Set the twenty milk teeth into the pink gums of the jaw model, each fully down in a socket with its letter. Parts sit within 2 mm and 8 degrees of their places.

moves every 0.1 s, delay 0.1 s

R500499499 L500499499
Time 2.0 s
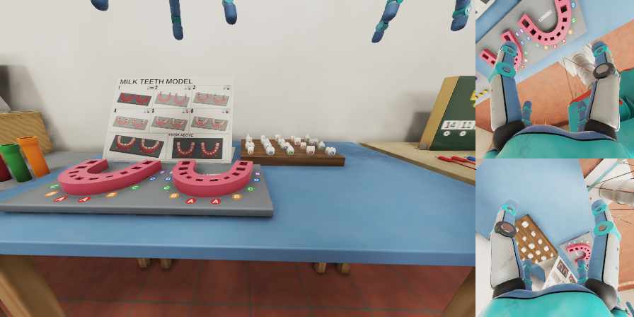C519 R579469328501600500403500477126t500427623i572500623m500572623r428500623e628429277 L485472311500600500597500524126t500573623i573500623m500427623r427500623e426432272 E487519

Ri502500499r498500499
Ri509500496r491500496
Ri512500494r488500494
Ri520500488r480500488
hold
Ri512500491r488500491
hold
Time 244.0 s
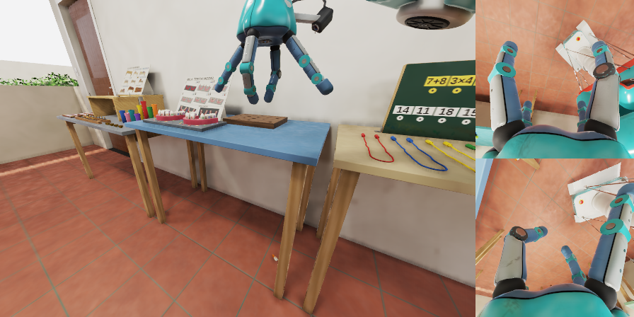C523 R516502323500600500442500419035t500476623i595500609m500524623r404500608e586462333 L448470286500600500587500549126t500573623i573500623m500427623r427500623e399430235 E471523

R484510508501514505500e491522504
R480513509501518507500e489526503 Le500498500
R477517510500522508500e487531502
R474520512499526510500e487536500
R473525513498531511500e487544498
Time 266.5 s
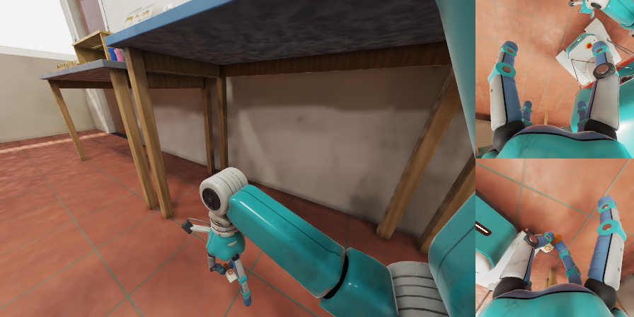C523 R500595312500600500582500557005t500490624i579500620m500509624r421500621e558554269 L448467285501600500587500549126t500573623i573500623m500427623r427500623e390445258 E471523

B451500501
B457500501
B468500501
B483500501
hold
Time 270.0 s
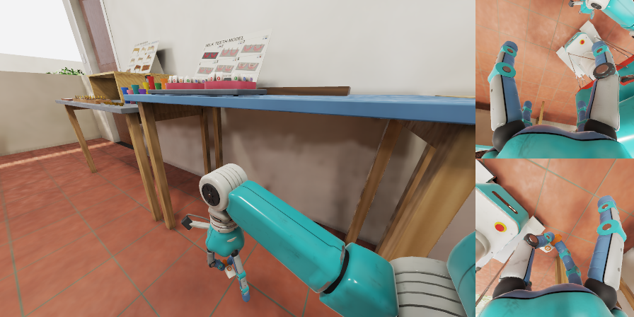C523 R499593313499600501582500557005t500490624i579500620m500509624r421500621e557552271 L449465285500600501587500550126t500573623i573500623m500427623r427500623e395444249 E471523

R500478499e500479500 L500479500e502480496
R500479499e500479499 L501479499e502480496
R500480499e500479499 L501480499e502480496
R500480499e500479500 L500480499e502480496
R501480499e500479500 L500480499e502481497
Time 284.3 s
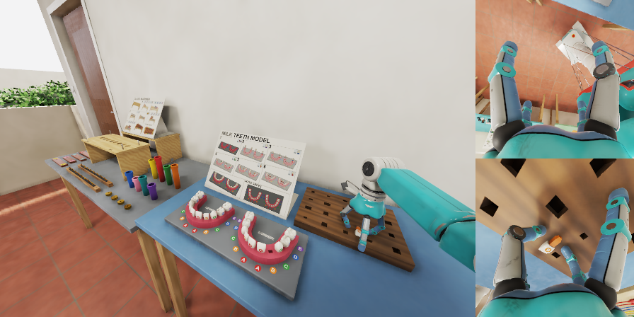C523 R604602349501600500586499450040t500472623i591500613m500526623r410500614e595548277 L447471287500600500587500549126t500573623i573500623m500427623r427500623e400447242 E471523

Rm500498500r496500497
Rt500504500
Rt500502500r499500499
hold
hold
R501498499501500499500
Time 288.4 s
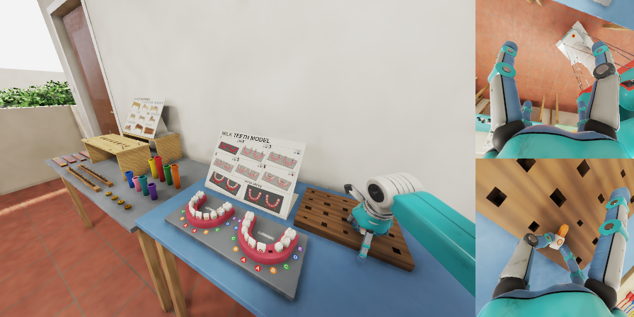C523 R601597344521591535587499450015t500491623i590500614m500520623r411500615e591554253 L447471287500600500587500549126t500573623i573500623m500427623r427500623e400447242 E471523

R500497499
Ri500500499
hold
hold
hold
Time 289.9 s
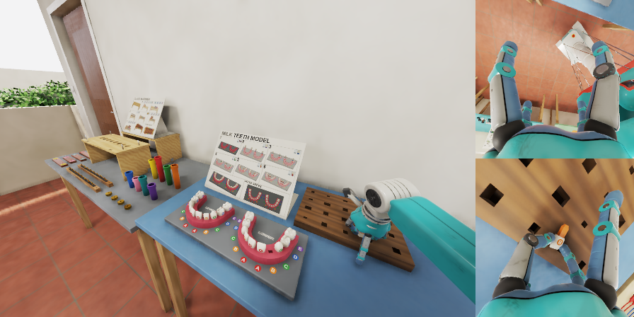C523 R601601344521591535587499450015t500491623i587500616m500520623r414500616e591554253 L447471287500600500587500549126t500573623i573500623m500427623r427500623e400447242 E471523

hold
hold
Rt500502500i502500498m500497499
Rt500499500i501500500m500499500
Rt500498500m500502500
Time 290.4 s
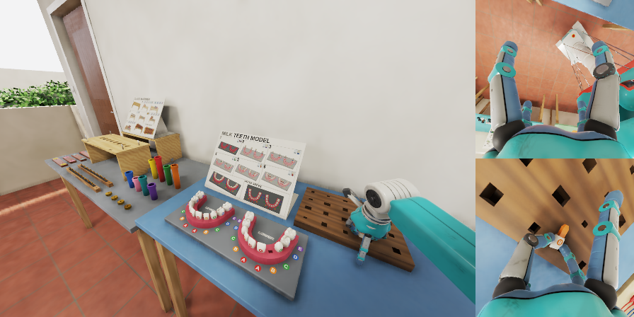C523 R601601344521591535587499450015t500491623i586500617m500520623r414500616e590554253 L447471287500600500587500549126t500573623i573500623m500427623r427500623e400447242 E471523

Rt500497500m500503500
Rt500496500m500504500
Rt500488500i503500498m500507500r497500498
Rt500485500i506500496m500504500r494500496
Rt500486499i507500494m500500499r492500494
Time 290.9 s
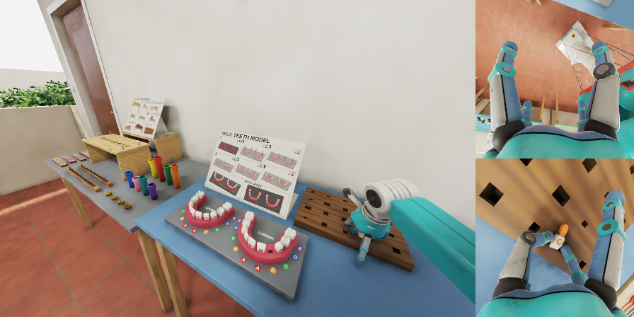C523 R601601344521591535587499450025t500486623i587500616m500524624r413500616e591554253 L447471287500600500587500549126t500573623i573500623m500427623r427500623e400447242 E471523

Rt500490499i505500496m500497500r494500495
Rt500499500r496500496
Rt500503500m500498500
Rt500505501i503500497r498500498
R501499500500499500500i503500497r498500498
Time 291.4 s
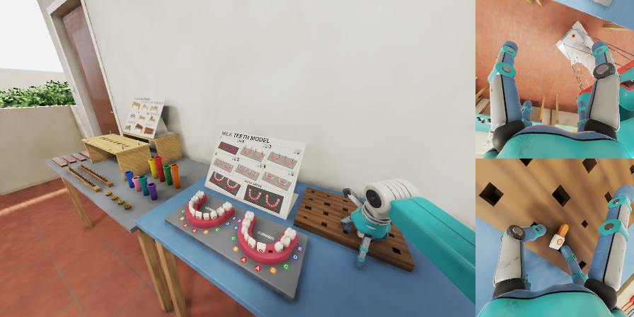C523 R601601344521591535587499450036t500474623i594500611m500524623r407500612e591554253 L447471287500600500587500549126t500573623i573500623m500427623r427500623e400447242 E471523

R501499499500498500500r496500496
R502499498500495500500i502500498
R503499498500492500500
R503499499500489500500
R503499499500488500500t500500499i502500498e517496496
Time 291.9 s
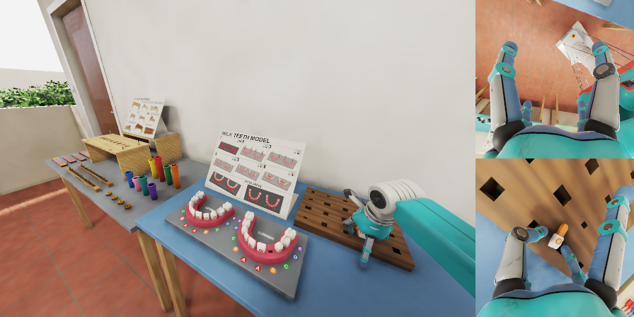C523 R602601343519591536590499457033t500477624i593500611m500523623r408500612e593554252 L447471287500600500587500549126t500573623i573500623m500427623r427500623e400447242 E471523

R503499499500489500500
R502499499500492500500
R501499499500496500500i502500498
Ri504500496
R500498500
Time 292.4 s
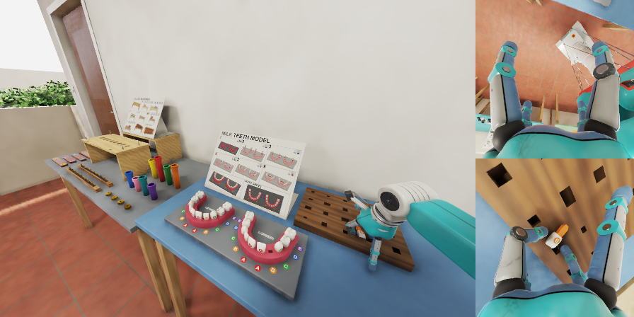C523 R602602343513591538596498472033t500477623i592500612m500523623r408500612e599552250 L447471287500600500587500549126t500573623i573500623m500427623r427500623e400447242 E471523

Rr498500498
hold
Rr496500496
hold
hold
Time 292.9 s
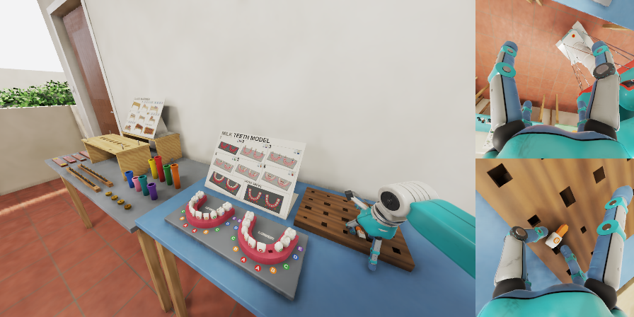C523 R602601343513591538596498473033t500477623i592500612m500523623r409500613e599552250 L447471287500600500587500549126t500573623i573500623m500427623r427500623e400447242 E471523

R500500500501499500500t500504501m500495500
hold
R500500500500499500500t500504500m500495500
Rt500505500m500495500
Rt500506500m500495500
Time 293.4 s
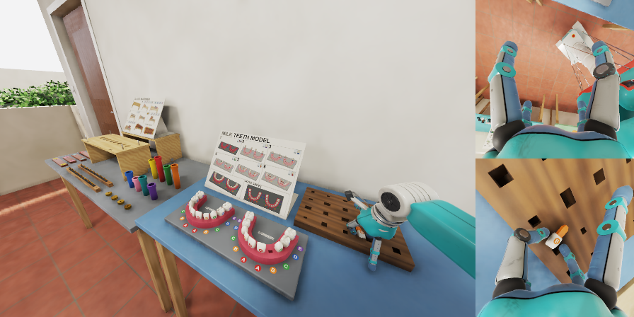C523 R602602343512591539597499474025t500480623i592500612m500519623r408500612e599552250 L447471287500600500587500549126t500573623i573500623m500427623r427500623e400447242 E471523

Rm500495500
Rt500505500m500495500
Rt500506500m500495500
Rt500503498m500496498r496500497
Rt500506496i502500499m500491495r499500499
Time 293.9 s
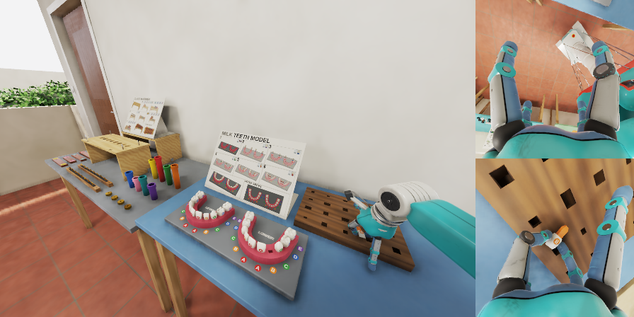C523 R602601344512591539597499474015t500486624i592500612m500515624r408500612e600552250 L447471287500600500587500549126t500573623i573500623m500427623r427500623e400447242 E471523

Ri499500501m500490494r502500501
Rt500507497i497500502m500490495r505500504
R500498499i495500503r505500504
R501495499i496500503m500491496r505500504
R501492500i494500504m500492497r506500504
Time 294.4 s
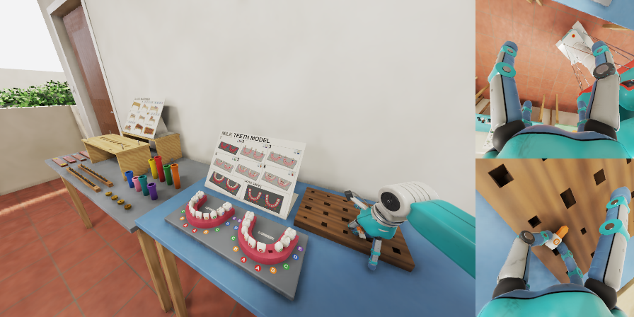C523 R602601343512591539597498474014t500486623i590500614m500513623r410500614e599552250 L447471287500600500587500549126t500573623i573500623m500427623r427500623e400447242 E471523

R500490500t500505498i494500504m500494498r503500502
R500490500i497500502r501500500
R500490500m500493497
R500492500t500504498i501500499
R501495500
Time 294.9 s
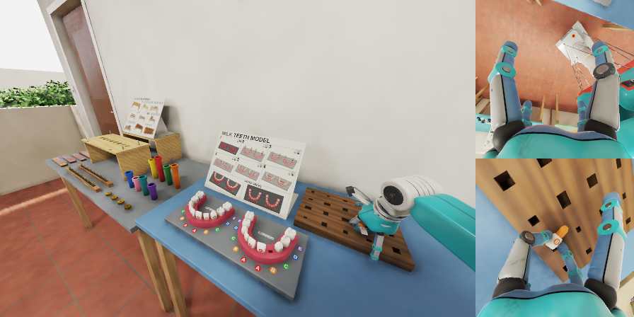C523 R602597343512591539597498474014t500486623i584500618m500514624r414500616e600552250 L447471287500600500587500549126t500573623i573500623m500427623r427500623e400447242 E471523

hold
R500498499
Ri502500499
hold
hold
R499499497497502502500
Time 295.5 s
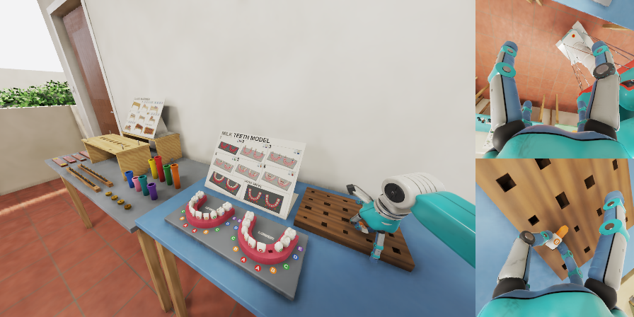C523 R602596343512591539597498474014t500486623i587500616m500514624r414500616e600552250 L447471287500600500587500549126t500573623i573500623m500427623r427500623e400447242 E471523

R496499494493505504500
R493498490490507505500
R491499485488508505500
R489499483487509505500
R489499482486509506500
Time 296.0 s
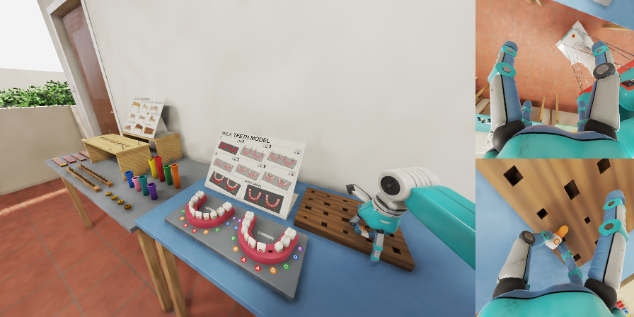C523 R600596339509596525594500465014t500486623i587500616m500514624r414500616e598552253 L447471287500600500587500549126t500573623i573500623m500427623r427500623e400447242 E471523

R489499483488508506500
R490500484489507505500
R493503487491505503500
R496506492494504502500
R498508496
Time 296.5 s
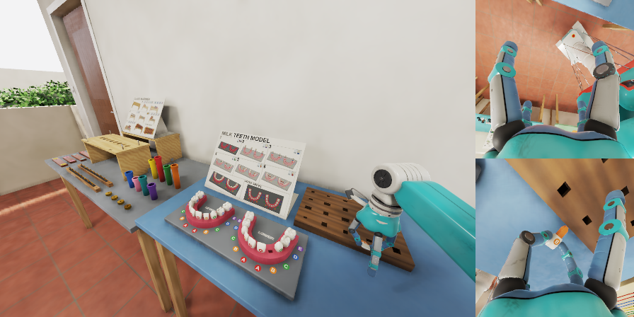C523 R594597329502600502587499451014t500486623i587500616m500514624r414500616e593553256 L447471287500600500587500549126t500573623i573500623m500427623r427500623e400447242 E471523

R499509498
R500508499
R501506500e503499500
R501503500
R501501499
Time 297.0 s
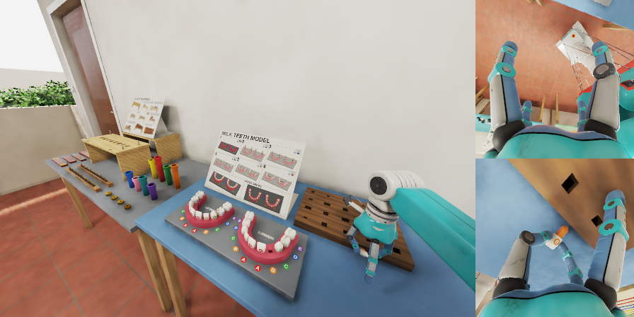C523 R593602329502600500587499450014t500486623i587500616m500514624r414500616e593553256 L447471287500600500587500549126t500573623i573500623m500427623r427500623e400447242 E471523

R500500499
hold
hold
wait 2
R501499502
R502499504
